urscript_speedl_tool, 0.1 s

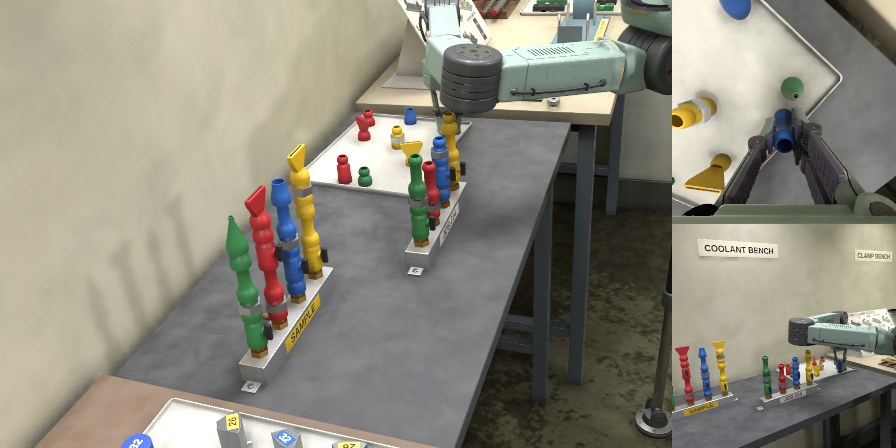R 162 695 1563, 0 100 0, 98 0 18, 19. Base. Camera 717, -6 50 86, 99 12 0

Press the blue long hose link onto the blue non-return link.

speedl(in_tool([-0.031, -0.015, -0.109, 0.00, 0.00, 0.00]), a=5)
rq_move(254)
set_base([0.000, 0.000, 0.00])
